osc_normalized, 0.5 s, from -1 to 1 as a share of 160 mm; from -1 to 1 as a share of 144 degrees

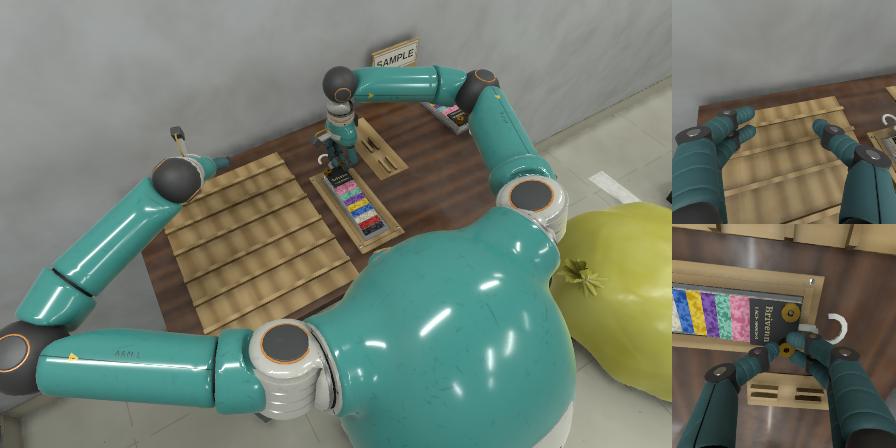R 495 -124 62, 0 -1 -100, 99 11 0, 8, tips 0 -13 145, 12 11 146, -12 13 146. L 558 193 186, 72 -23 -65, -30 -95 0, 63, tips 0 41 146, 12 -40 147, -12 -40 146. Base. Camera -96 240 811, 49 -28 -83, -53 -85 -3

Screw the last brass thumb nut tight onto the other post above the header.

[0.011, 0.015, -0.003, 0.001, -0.003, -0.425, 1.00, 0.000, 0.013, -0.003, 0.000, -0.008, -0.003, 0.000, -0.014, -0.002, 0.000, 0.000, 0.000, 0.000, 0.000, 0.000, -0.01, 0.000, 0.000, 0.000, 0.000, 0.000, 0.000, 0.000, 0.000, 0.000, 0.000, 0.000, 0.000]
